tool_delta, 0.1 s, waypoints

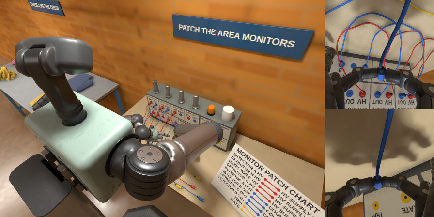R 133 1030 697, 51 81 28, -31 -13 94, 8, tips 0 -17 129, 23 86 141, 0 9 131, -23 78 145. L -126 913 733, 20 82 54, -93 -3 37, 8, tips 0 16 129, 23 -78 145, 0 -10 131, -23 -78 145. Base. Camera 1071, -6 68 73, 100 9 0

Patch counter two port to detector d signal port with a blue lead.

R488500466497501493492t500512492i500494503m500482488r500498501 L495453549503501506492t500484488i500501500m500525481r500500500 B500500500
